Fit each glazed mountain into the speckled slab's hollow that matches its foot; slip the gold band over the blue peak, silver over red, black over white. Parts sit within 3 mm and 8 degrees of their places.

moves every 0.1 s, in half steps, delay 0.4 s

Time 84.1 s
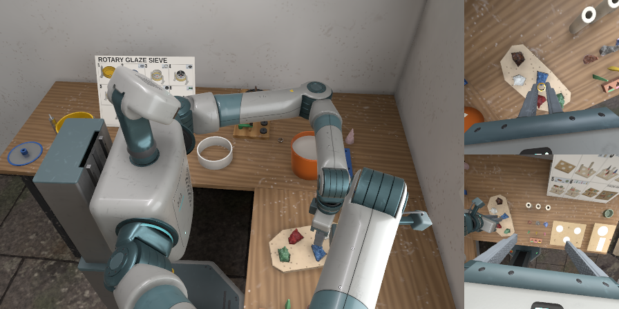C547 R551681333500600500486500401128e508638264 L560755398500600500455500411020e559689483

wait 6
L498498504
hold
hold
hold
L498500504
hold
L499504503
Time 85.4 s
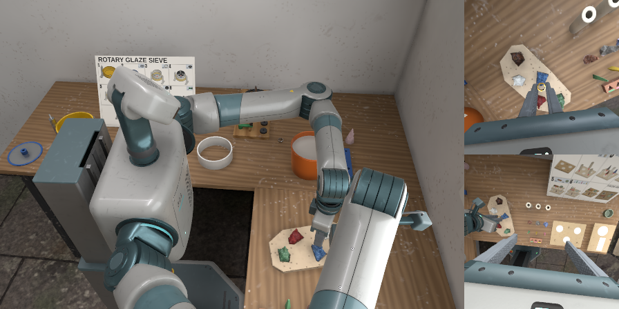C547 R551681333500600500486500401128e508638264 L560755398500600500455500411020e559689483

L499506503
L499508503
L498510504
L498512504
L498512504
L499512503
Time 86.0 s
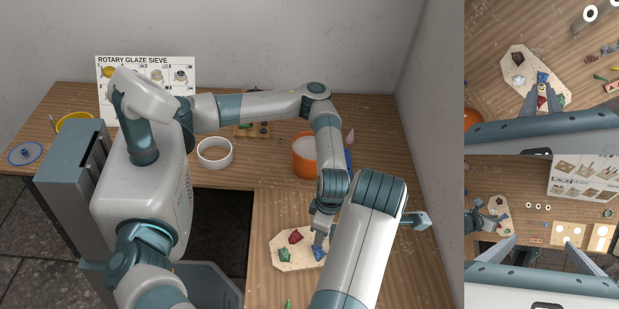C547 R551681333500600500486500401128e508638264 L560756399500600500455500411020e559690483

L498512501
L498512501
L498512501
L498514501
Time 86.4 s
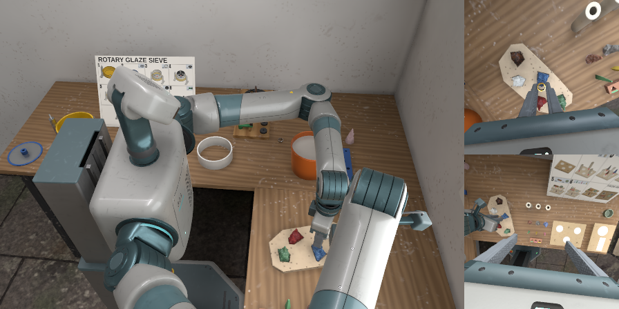C547 R551681333500600500486500401128e508638264 L560758399500600500455500411020e559691484

L498514501
L498514501
L498512501
L497512502
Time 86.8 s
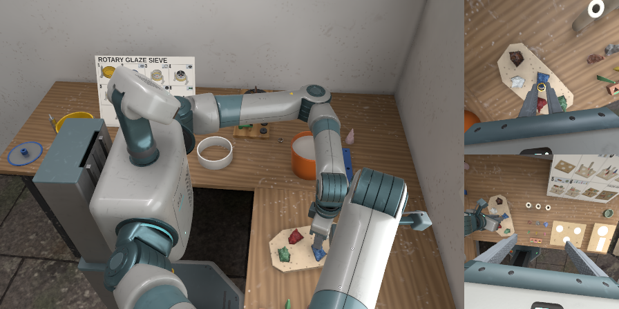C547 R551681333500600500486500401128e508638264 L560760399500600500455500411020e559692483

L497510502
L499508503
L499504503
hold
